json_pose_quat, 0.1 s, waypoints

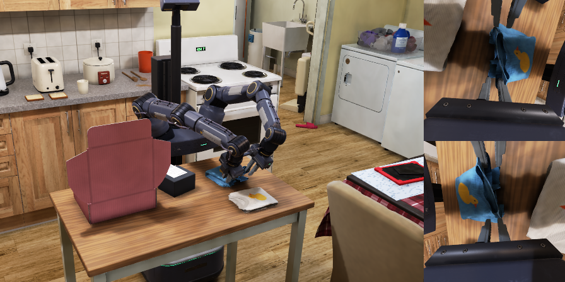R 582 -46 52, -49 9 -87, 87 14 -47, 15. L 567 81 51, -42 -24 -87, -87 -15 46, 15. Base. Camera 2046 -980 943, -80 47 -38, 49 87 3
{"right": {"position": [0.582, -0.046, 0.052], "rotation": [0.220, -0.644, -0.721, 0.131], "gripper": 0.015}, "left": {"position": [0.567, 0.081, 0.051], "rotation": [0.234, 0.752, -0.610, -0.092], "gripper": 0.015}, "base": [0.000, 0.000, 0.000]}

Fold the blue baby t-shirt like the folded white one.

{"right": {"position": [0.578, -0.049, 0.060], "rotation": [0.206, -0.667, -0.707, 0.115], "gripper": 0.018}, "left": {"position": [0.567, 0.087, 0.058], "rotation": [0.216, 0.771, -0.593, -0.082], "gripper": 0.018}}
